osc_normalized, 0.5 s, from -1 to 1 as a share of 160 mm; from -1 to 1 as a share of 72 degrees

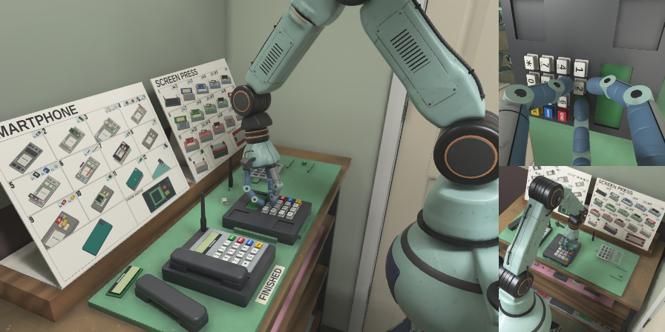R 377 -48 58, -25 16 -96, 81 -51 -29, 19, tips 0 -19 147, 14 6 146, -16 9 146. Base. Camera 159 755 526, 29 -86 -41, -95 -32 2

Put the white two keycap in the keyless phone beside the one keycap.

[0.008, -0.002, 0.043, 0.006, -0.004, 0.007, 0.66, 0.000, 0.000, 0.000, 0.013, 0.016, 0.007, 0.000, 0.000, 0.000, 0.000, 0.000, 0.000]
